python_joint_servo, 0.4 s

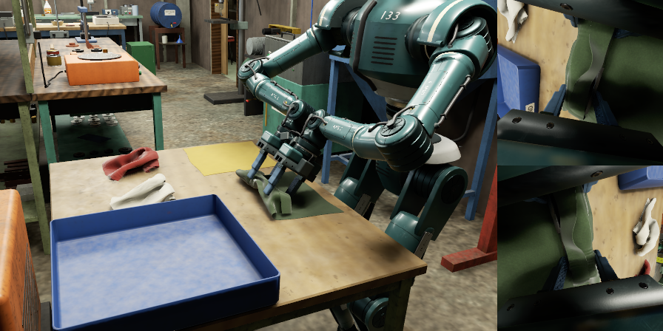R joints 56 28 -99 118 17 -87 7, 393 -61 31, 57 1 -82, 82 0 57, 49. L joints 57 25 -100 116 17 -87 8, 395 46 31, 57 -1 -82, -82 1 -57, 48. Torso joints 435. Base. Camera 873 958 518, -37 -85 -37, -92 40 2
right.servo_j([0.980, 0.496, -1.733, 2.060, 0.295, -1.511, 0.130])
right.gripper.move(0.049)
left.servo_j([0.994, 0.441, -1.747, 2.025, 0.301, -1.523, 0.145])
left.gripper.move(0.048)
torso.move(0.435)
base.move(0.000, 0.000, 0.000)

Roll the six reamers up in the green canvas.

right.servo_j([0.977, 0.483, -1.794, 2.083, 0.176, -1.554, 0.178])
right.gripper.move(0.039)
left.servo_j([0.975, 0.438, -1.785, 2.050, 0.161, -1.561, 0.205])
left.gripper.move(0.039)
torso.move(0.434)
